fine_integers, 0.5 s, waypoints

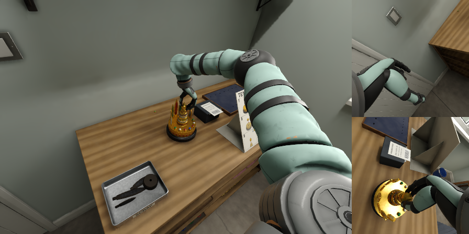R 564 -442 177, 22 28 -94, -56 -75 -35, 20, tips 13 23 104, 20 55 105, 4 56 105. L 436 325 338, 0 0 -100, -99 17 0, 46, tips 13 1 104, 13 -80 105, 5 -37 62. Base. Head -35 35. Camera 115 -52 592, 61 -47 -64, -57 -82 5
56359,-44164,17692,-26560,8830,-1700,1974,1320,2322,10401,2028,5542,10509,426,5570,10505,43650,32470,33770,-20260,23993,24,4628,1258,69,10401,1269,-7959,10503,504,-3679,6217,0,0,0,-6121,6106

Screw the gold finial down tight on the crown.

56295,-44087,17741,-26563,8907,-1582,477,1366,3677,9950,1878,4794,10310,425,4825,10258,43693,32528,33882,-20265,23998,-21,4662,1252,77,10398,1264,-7971,10501,506,-3688,6193,6,18,0,-6116,6107
